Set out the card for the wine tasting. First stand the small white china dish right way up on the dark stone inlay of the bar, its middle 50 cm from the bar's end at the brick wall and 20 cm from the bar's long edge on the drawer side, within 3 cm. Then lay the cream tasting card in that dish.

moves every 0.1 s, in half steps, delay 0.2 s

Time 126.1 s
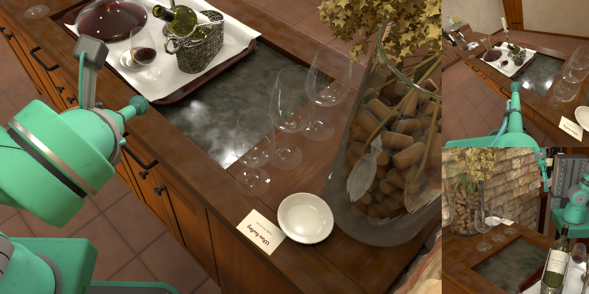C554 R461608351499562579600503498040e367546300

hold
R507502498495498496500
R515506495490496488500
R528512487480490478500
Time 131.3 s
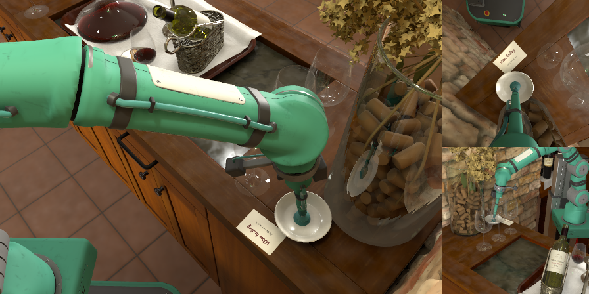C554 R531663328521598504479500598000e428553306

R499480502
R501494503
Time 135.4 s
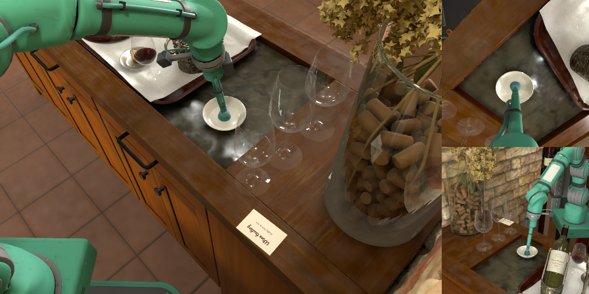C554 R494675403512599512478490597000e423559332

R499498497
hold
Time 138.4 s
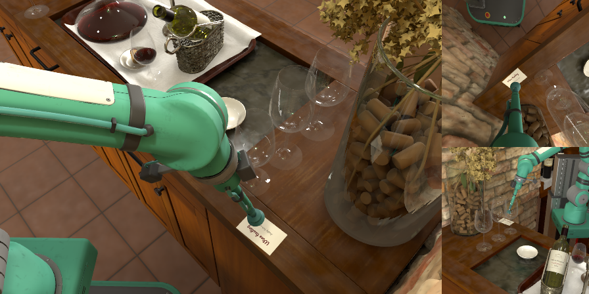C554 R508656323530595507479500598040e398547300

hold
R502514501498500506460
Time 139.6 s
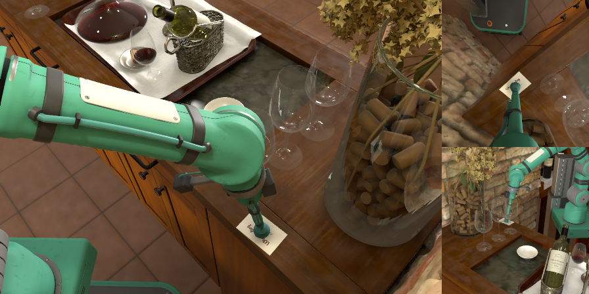C554 R511671323518598504479500598000e415550303

R496490501
R492464499502500494500
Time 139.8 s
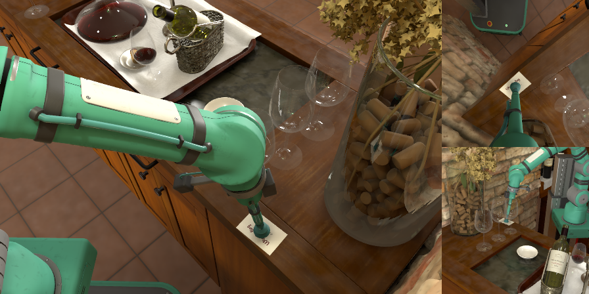C554 R511671323517598504479500598000e415550303

R490442499501500490500
R490446499501500492500
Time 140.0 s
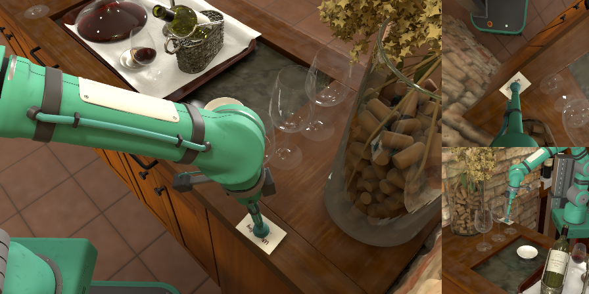C554 R511668323519598504479500598000e412549303

R492462499500500494500
R498480499
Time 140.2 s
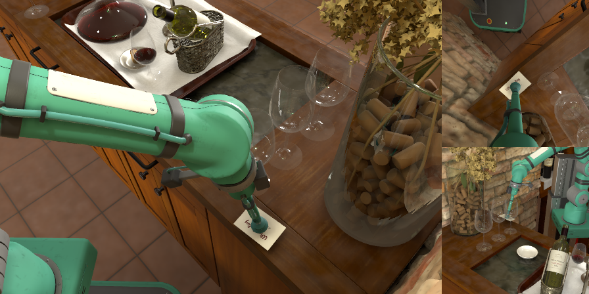C554 R509662323523597505479500598000e406548301

R500492500
Re503486499
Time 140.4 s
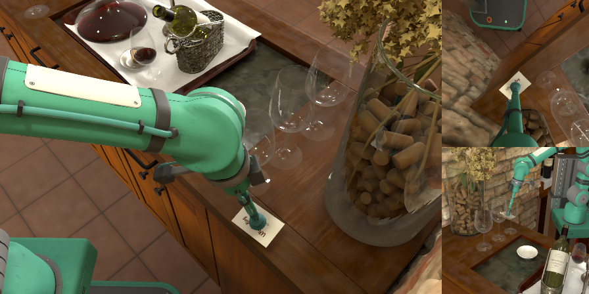C554 R509659323524597505479500598000e404547301

hold
R499500502
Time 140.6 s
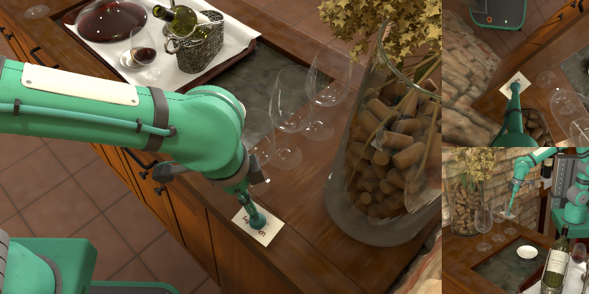C554 R509659323524597505479500598000e404547301

R497498501
R487490502
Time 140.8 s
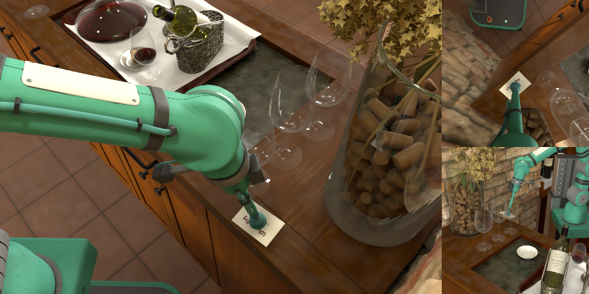C554 R509659323524597505479500598000e404547301

R469480504501500498500
R440478513502500494500
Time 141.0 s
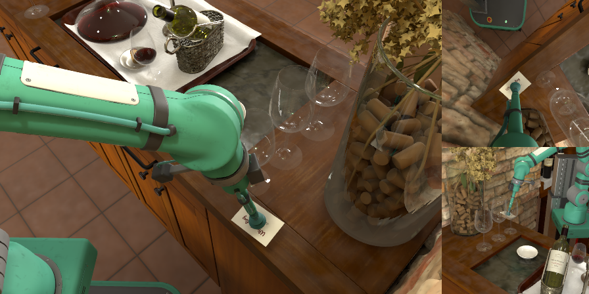C554 R508659323524597505479500598000e403546301

R417484525503500492500
R411492542507500492500
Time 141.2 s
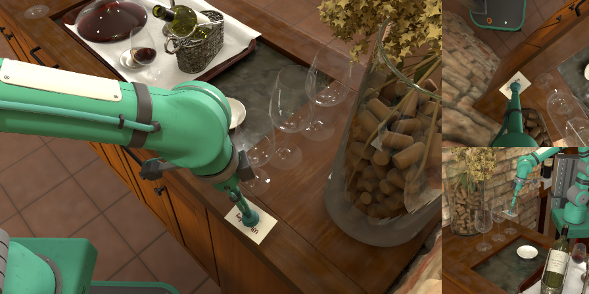C554 R502656324527596506479500598000e395546299

R415498559511498493500
R431500575512498496500e446502472
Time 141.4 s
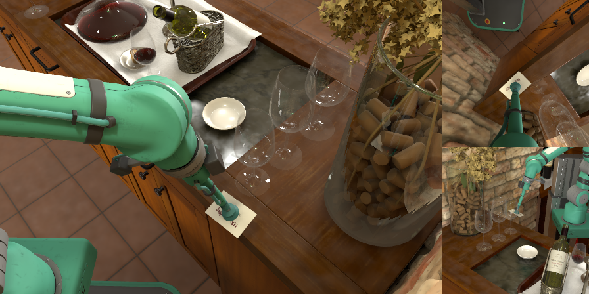C554 R491655328531595508479499598000e383546296

R448498587513498500500e476500477
R466500596513498505500e508498490
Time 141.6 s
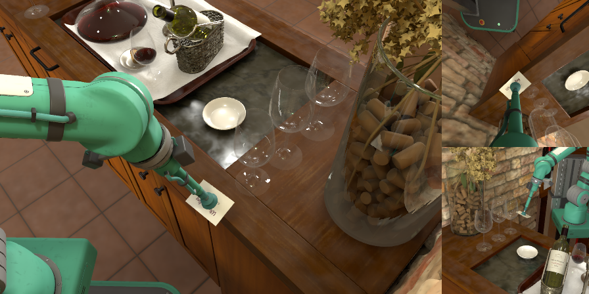C554 R483655336533594512478495598000e377546292

R483500602513498507500e532496505
R505500606511496506500e550494522
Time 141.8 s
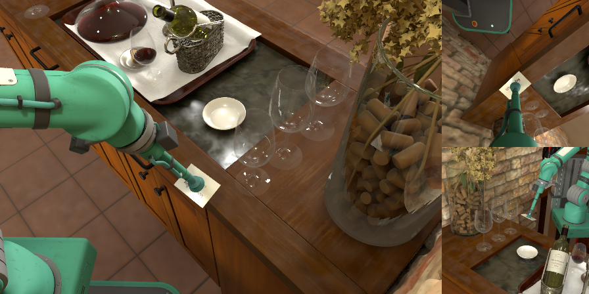C554 R479655346532593516478491597000e377546291

R520500605e561496537
R530500602504498506500e570498548
